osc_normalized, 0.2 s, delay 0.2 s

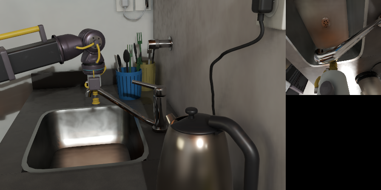R 288 -656 1025, 0 0 -100, 0 -100 0, 40. Camera -662 -665 1348, 94 -14 -31, -15 -99 -2

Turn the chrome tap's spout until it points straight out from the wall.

[-0.080, 0.043, 0.223, 0.000, 0.000, 0.000, -1.00]
